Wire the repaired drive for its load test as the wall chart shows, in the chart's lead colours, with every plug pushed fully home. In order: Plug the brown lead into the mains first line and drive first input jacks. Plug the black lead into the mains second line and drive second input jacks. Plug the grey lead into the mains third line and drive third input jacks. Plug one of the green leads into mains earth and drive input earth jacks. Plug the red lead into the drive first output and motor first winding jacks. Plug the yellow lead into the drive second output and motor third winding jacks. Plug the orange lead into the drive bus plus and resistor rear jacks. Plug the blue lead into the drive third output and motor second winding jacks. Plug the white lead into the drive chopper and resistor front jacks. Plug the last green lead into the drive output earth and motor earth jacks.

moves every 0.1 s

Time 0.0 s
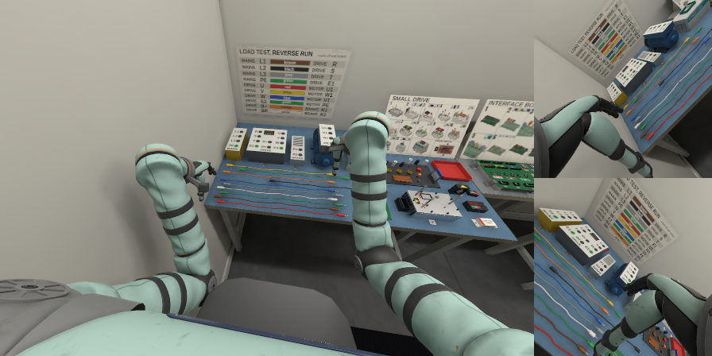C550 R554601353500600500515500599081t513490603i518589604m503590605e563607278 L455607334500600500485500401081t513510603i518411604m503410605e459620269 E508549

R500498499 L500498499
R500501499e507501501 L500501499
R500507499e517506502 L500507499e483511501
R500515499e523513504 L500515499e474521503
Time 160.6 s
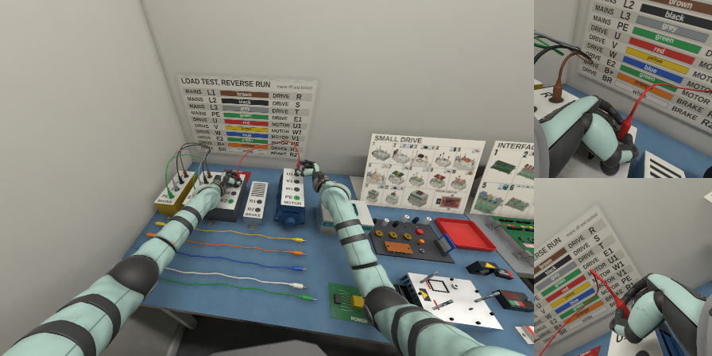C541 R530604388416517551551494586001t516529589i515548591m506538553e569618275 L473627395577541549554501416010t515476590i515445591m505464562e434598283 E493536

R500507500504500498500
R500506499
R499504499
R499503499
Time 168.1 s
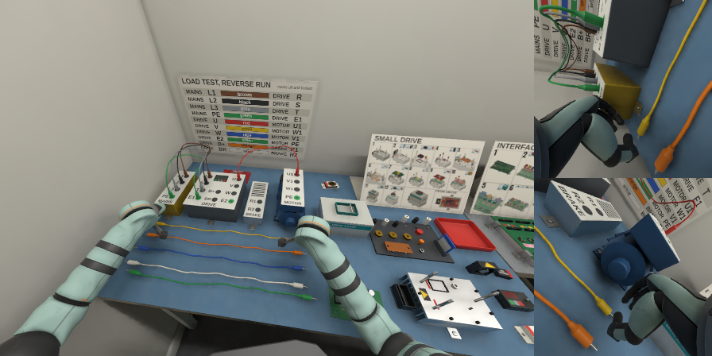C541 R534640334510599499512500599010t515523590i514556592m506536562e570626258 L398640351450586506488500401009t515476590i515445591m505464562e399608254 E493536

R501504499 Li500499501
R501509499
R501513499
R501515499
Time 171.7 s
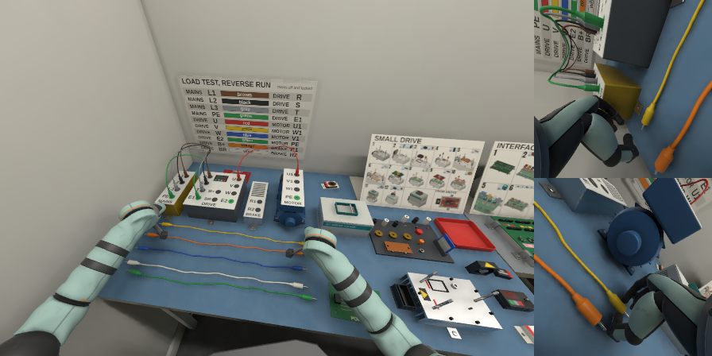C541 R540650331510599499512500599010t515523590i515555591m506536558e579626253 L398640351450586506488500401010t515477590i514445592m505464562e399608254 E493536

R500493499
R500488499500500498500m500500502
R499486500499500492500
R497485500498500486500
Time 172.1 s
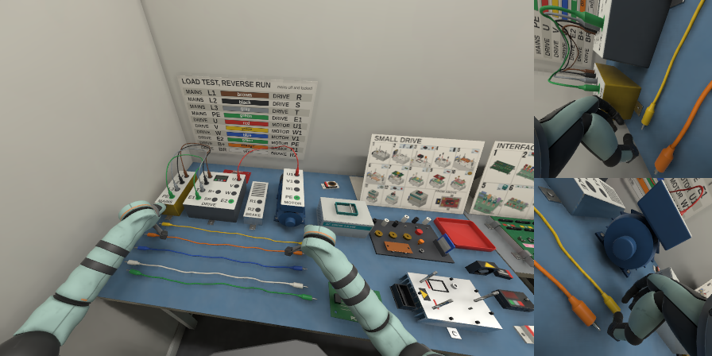C541 R540647331513599498512500599010t515523590i514555592m506536561e575626254 L398640351450586506488500401010t515477590i514444592m505464562e399608254 E493536

R496486500498500480500
R495488500498500478500m499500501
R496491500498500481500
R497493500498500485500e487498511 Li500499499
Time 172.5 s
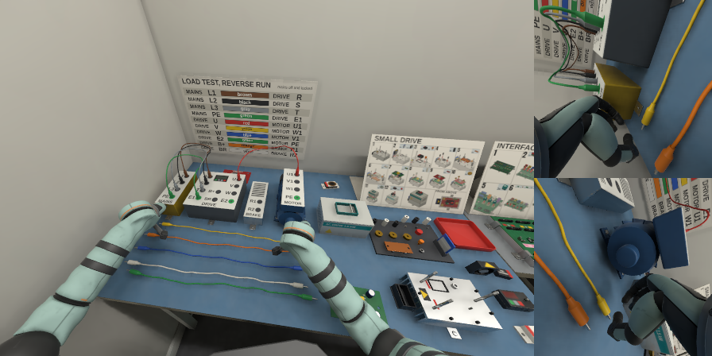C541 R539641331544590495512500599010t515523590i514555592m505536562e565626259 L399640351450586506488500401010t515477590i514444592m505464562e399608254 E493536

R499495499499500492500
hold
R501499499500500500500 Li499499500
hold
Li499499501
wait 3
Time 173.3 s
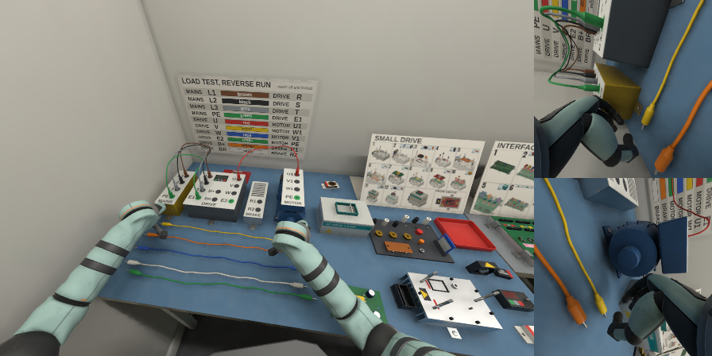C541 R539640331550586494512500599010t515523590i514555592m505536562e564625261 L399640351450586506488500401010t515476590i514444592m505464562e399608254 E493536

R502499500
hold
R501499500
R501499500
hold
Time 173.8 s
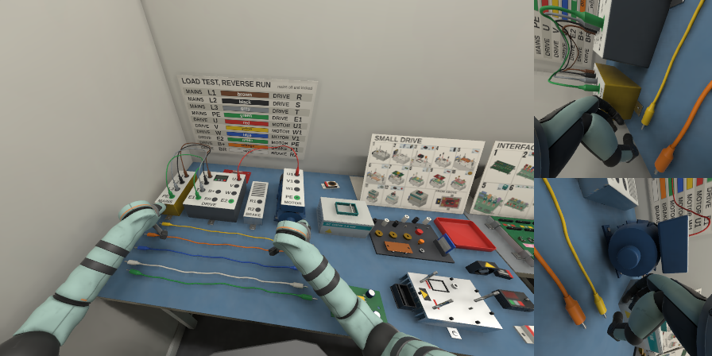C541 R539640331550586494512500599010t515523590i514555592m505536562e564625261 L399640351450586506488500401010t515476590i514444592m505464562e399608254 E493536

hold
R500504499500501500500 L505503499
R500509498 L510508498500501500500
R500513498500502500500 L513513497
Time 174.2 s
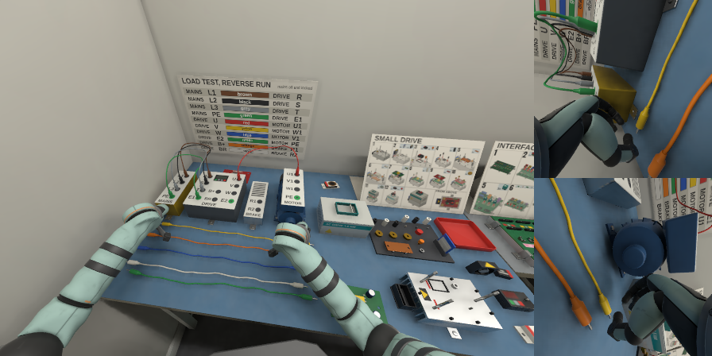C541 R539642331550586494513500599010t515523590i514555592m505536562e564625260 L401642350450586507487500401010t515476590i514444592m505464562e400608254 E493536

R500515499500502500500 L514515497
R500513499 L510513498
R501510499 L504509498i500501500
R501506499 L502506498
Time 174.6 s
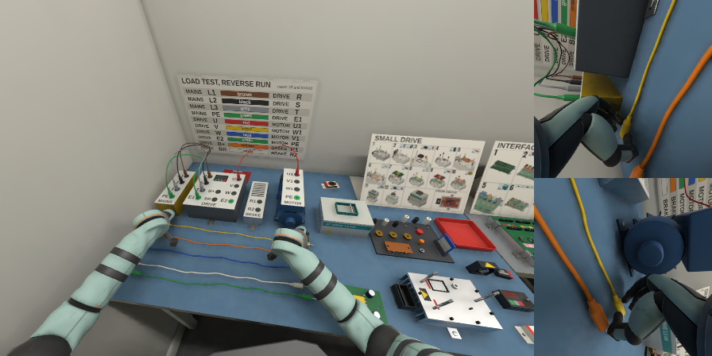C541 R539649331550586493515500599010t515523590i514555592m505536562e565626260 L404649349450586507487500401010t515476590i514444592m505464562e403611253 E493536

R500504499 L501504499
hold
hold
hold
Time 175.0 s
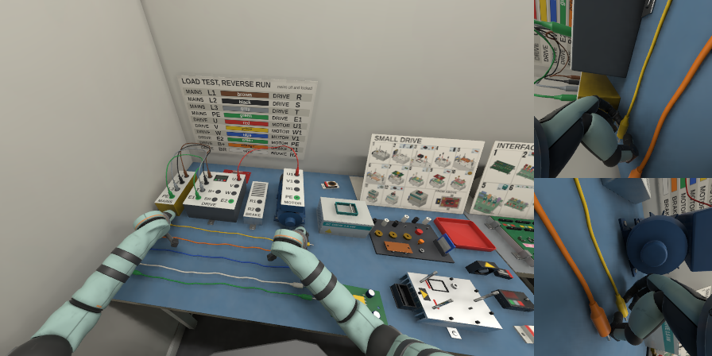C541 R539650331550586493515500599010t515523590i514556591m505536562e565626260 L404650350450586507487500401010t514476590i514445591m505464562e403611253 E493536

Rt500501500i500499500 Li500501500
Rt500505500i500495500 Lt500496500i500505500
hold
Ri501495500 Lt500496500
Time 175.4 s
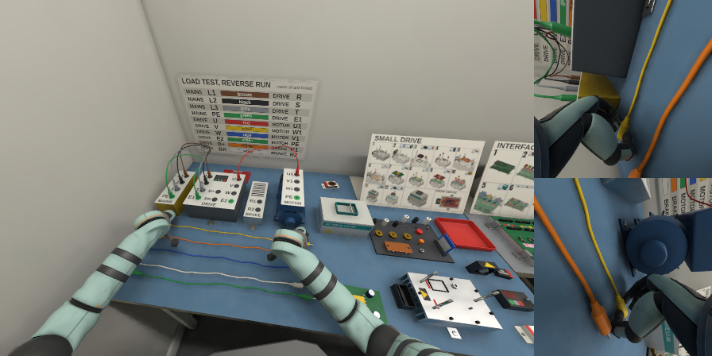C541 R539650331550586493515500599005t515527590i515553592m505536562e565626260 L404650350450586507487500401005t514474590i515448591m505464562e403611253 E493536

Ri501495500 Li500505500
Ri501495500 Lt500498500
Rt500497500i500499500 Lt500503500i500503500
Rt501505497i501493496m500501498 Lt501498498i501504498
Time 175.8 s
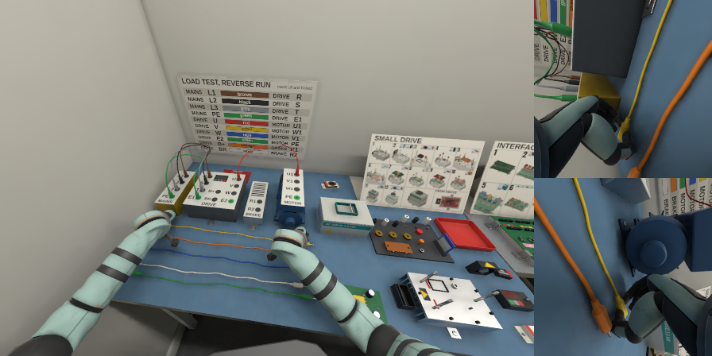C541 R539649331550586493515500599004t514527590i515550592m505536562e565626260 L404650350450586507487500401004t514474590i515450592m505464562e403611253 E493536

Rt502513493i503488492m501500497 Lt501490495i502510494m500500498
Rt502516491i503485490 Lt502483491i503516490m500500497
R501499499t501511495i502490494m500500497
Rt501507498i502492497m500500497 Lt502483491i503516490m500500497
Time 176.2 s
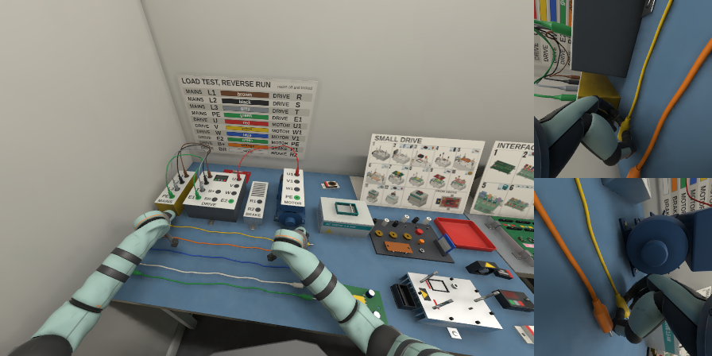C541 R539650331550586493515500599001t515529589i515549590m505536559e565626260 L404650350450586507487500401002t515472589i516451591m505464559e403611253 E493536

Rt500506498i501493497 Li503517490m500500497
R501498499i501492497m500500497 L501499499
R500496499t501508496i501490495 L501497499i503517489m500500497
R500490500t501506497i502492496m500500497 L501490499
